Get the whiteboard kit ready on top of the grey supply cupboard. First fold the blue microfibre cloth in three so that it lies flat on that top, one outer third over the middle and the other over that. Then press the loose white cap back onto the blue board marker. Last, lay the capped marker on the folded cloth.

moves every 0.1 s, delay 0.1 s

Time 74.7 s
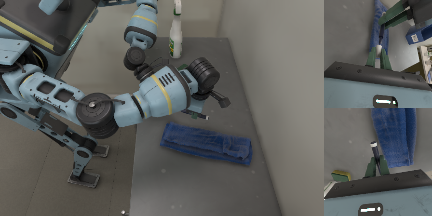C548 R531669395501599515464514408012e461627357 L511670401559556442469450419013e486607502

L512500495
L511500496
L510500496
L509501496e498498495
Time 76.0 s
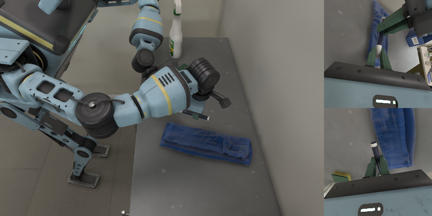C548 R533669394503599514464514408012e460626356 L518670398558557442468450419013e486607500

L518499496
L520499496
L521499496
L521499497
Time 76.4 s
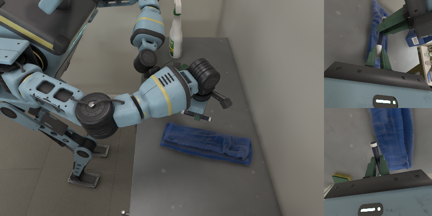C548 R534669393505599513464514408012e460626356 L519670397557558441468450420013e486607500

hold
hold
L512499502
L505499504
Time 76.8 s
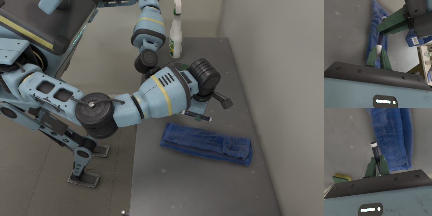C548 R534669392506599512464514408012e460626356 L519670396556558441468450420013e486607500

L500500505
L496500505
L498500503
L500500501500499500500
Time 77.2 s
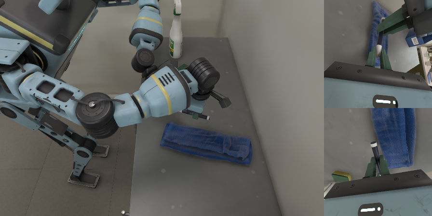C548 R532669395502599514464514408012e461626356 L517670399559556442468450419013e486607501

R499500500500500501500
hold
L501500501
L500500501
L499500501
hold
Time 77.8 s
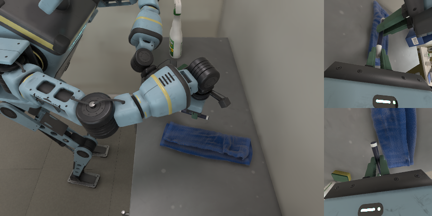C548 R531669395501599514464514408012e461626357 L517670399559557442469450419013e486607501

L499501501
hold
hold
L500500501500500500524
hold
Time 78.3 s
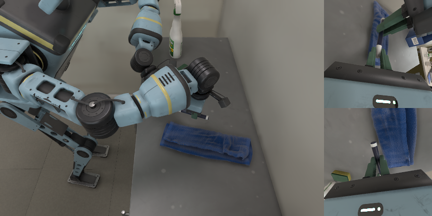C548 R531670395501599514464514408012e461627357 L517670399559557442469450419014e487607502

hold
hold
L498499501
L490494507e498489504
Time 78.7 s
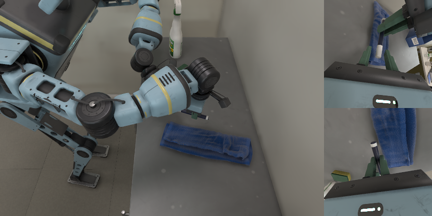C548 R531669395501599514464514408012e461626357 L516670399559557442469450419037e487607502

L482488514e498484509
L472482520
R500500499 L467478523
R503501491497497501500 L471482520
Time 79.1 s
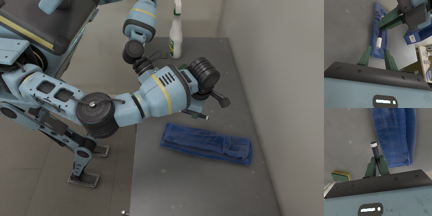C548 R531669395501599514464514408012e461626357 L507664406559556442469450419037e486602506

R506501481494494502500 L479487514
R509507472491492503500 L489493507
R511515468491492503500
R509525474494495502500
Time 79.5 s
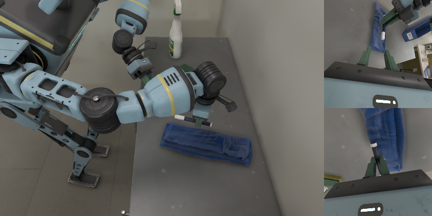C548 R535673384496600503474502403012e463625362 L499659411559557442469450419037e485596511

R506530483
R503527491
R502519496
R501510499
